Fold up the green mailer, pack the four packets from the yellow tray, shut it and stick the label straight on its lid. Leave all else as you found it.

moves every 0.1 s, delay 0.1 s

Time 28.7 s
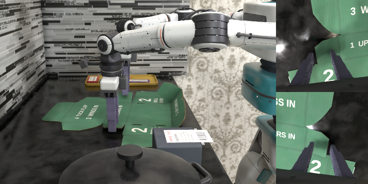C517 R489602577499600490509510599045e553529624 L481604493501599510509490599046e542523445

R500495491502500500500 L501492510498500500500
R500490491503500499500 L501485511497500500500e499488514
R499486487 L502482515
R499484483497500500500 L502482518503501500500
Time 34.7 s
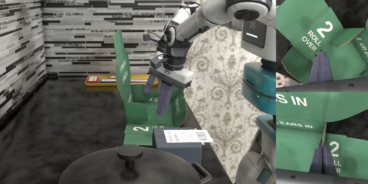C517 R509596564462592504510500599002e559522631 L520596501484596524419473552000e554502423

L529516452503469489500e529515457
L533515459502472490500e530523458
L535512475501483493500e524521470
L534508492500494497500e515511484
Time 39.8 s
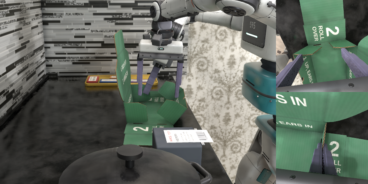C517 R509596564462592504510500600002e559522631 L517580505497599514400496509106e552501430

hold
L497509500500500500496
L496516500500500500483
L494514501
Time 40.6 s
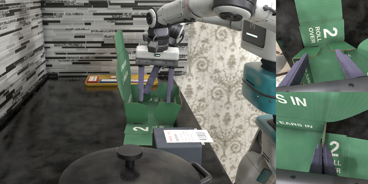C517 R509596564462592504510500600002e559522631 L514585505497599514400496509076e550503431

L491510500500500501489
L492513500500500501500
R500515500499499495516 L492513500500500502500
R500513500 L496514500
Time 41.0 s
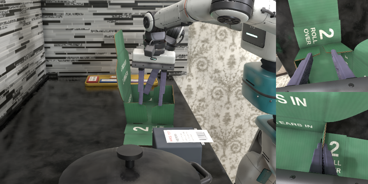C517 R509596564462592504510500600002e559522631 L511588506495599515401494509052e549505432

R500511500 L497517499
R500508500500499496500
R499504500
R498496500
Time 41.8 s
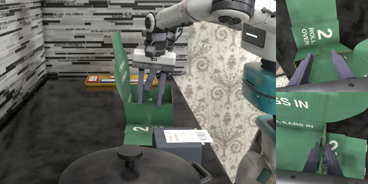C517 R510590564465594503509500600018e559520631 L510588506492598516401491508051e549505431

R512471535499500490482
R514489551499500487500
R513508559499500487500
R508524561499500487500e531511523
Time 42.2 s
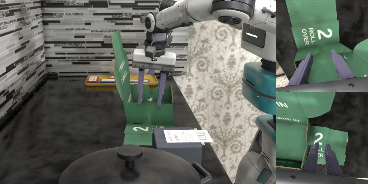C517 R516580581479598501509501600012e570517640 L510588506492598516401491508052e549505431

R502533558500500487500
R498537549500500488500
R498539538500500490500
R498536523501500495500
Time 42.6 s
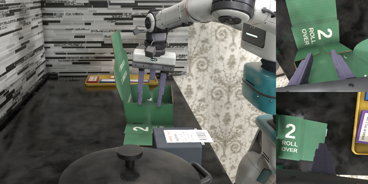C517 R518594604497600499509501600000e580523648 L510588506492598516401491508052e549505431

R498530510
R498518503501500500500
hold
hold
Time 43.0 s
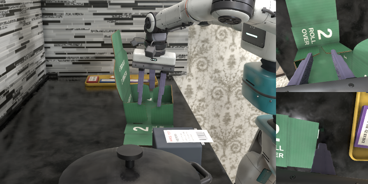C517 R518604608500600500509500600000e580527648 L510588506492598516401491508052e549505431

hold
hold
R498502500
R497503500
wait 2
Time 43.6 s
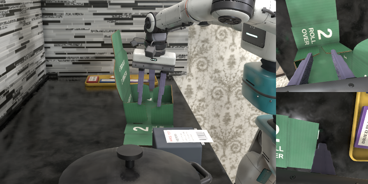C517 R517604608499600500509500600000e580527648 L510588506492598516401491508052e549505431

hold
R497507499502500499500
R497511497503500499500
R498508495
R498504494501500500500
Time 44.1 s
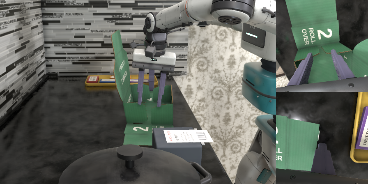C517 R517606608500600503509497600000e578527647 L510588506492598516401491508052e549505431

R498503493
R498502492
R498501493
R498499494
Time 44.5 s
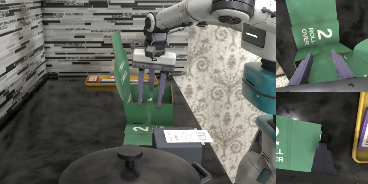C517 R517607607500600505509495599000e577527646 L510588506492598515401491508052e549505431

R498494494495500500500
R498488493491500500500
R497483489486500501500
R497482486481499501500
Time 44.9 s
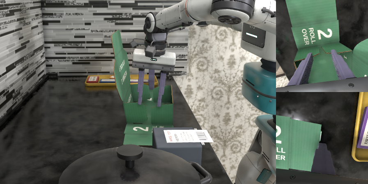C517 R517604606500600500510500600000e579527647 L510588506492598515401491508052e549505431

R497484481476499501500
R496490477474500502500
R495501472474500502500 L500517499
R495510471477499502500
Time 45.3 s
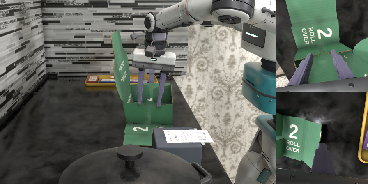C517 R517596602497595470509530595000e587528651 L509588506492598515401490508052e549505431

R496515470484499501500
R496511476491500500512e496502499
R497497481
R496485485499500500530
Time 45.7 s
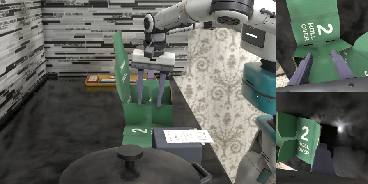C517 R515600591496585448507552585000e587531652 L510588506493598516401492509052e549506432

R496480486501500500500
R496479486502500500540
R495481484503500500534
R494483482504501500530
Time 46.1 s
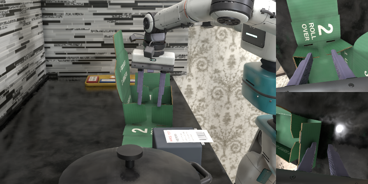C517 R515594586496586448507552585032e585529651 L510588506494599516401492509053e549506432

R493487481504501500500
R493491481505500499500
R494495481505500499500
R494498482504501500500
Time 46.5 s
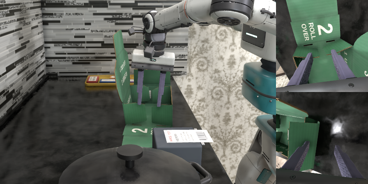C517 R513586578496589454507546588070e579526648 L510588507493598516401492509052e549506432

R495501489503501500500
hold
hold
hold
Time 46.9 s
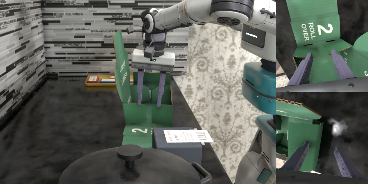C517 R512585573496591458508542590070e575525645 L510588507493598516401492509052e549506432

R495506487501501500507
R494509474502501500493e482496487
R494509473e484496488
R495506480500500500483e487499490
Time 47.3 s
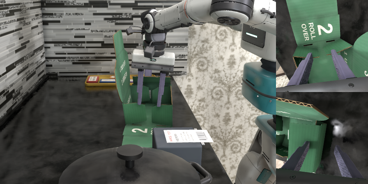C517 R511587567496591458508542591071e571524643 L510588507493598516401492509052e549506432

R496503482e489499491
R497504483501501499489
R497504485502501499500
R498504488504500500500
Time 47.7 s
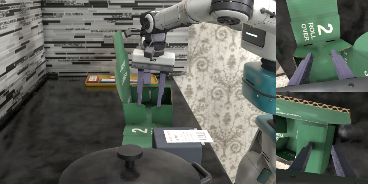C517 R510588559496591459508541591053e566523639 L510588507493598516401492509052e549506432

R498506494508500499500
R498509498512500499493
R498514500516500499500
R498519500519500498500
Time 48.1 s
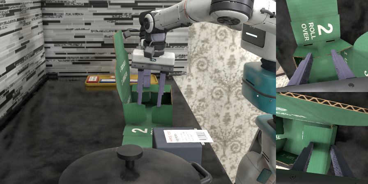C517 R510589556497595469509531595047e561521633 L510588507493599516401492509052e549506432

R498524500518500498500
R499527500515500498500
R499528501510500499500
R499526501506500499500 L500513498498501500500
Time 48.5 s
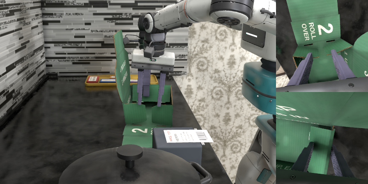C517 R510597556499600495509505599046e552518621 L510588507494599516401492509052e549506432

R499519502 L503502506498506503500
R499510503500500500474 L508490515497513508460
R500503507 L513486526497521513460
R501499510500500500490 L514488531497527518460e502483514
